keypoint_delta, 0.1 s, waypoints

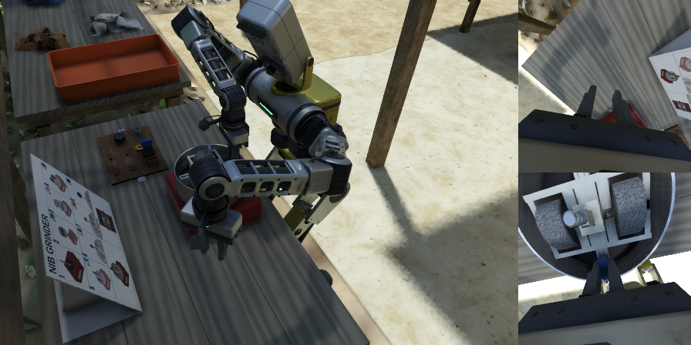R -51 816 954, 0 100 0, -45 0 89, 13. L -73 709 525, 0 100 0, -92 0 40, 30. Base. Camera 990, 2 68 74, 100 -3 0

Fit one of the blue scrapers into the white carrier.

R499500500510499483493499517 L500500499501501502501501501 B500500501
